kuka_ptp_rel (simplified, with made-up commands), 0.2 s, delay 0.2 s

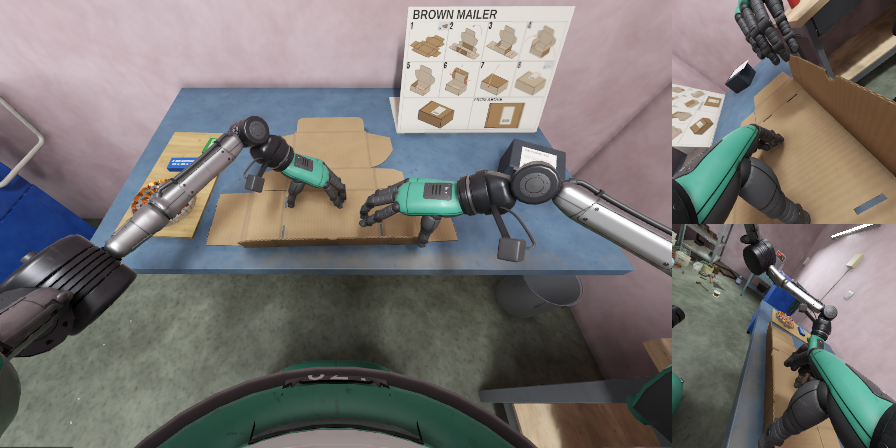R joints 21 64 -35 125 91 -48 -39, 367 -107 920, 6 25 -97, 27 93 26, 96, tips 15 -12 123, 21 104 125, 4 106 125, -13 107 122, -28 103 103. L joints 46 25 -46 78 76 -73 -60, 500 48 835, 1 -3 -100, -1 100 -3, 96, tips 16 12 123, 21 -104 125, 4 -107 125, -12 -106 122, -28 -105 102. Torso joints 292. Base. Head 0 52. Camera 105 0 1335, 56 0 -83, 0 -100 0

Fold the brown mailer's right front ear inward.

R: PTP_REL {A1 -0.34, A2 -0.63, A3 0.28, A4 -0.93, A5 1.55, A6 -0.70, A7 -2.54}
R: GRIP(95.5)
L: GRIP(87.5)
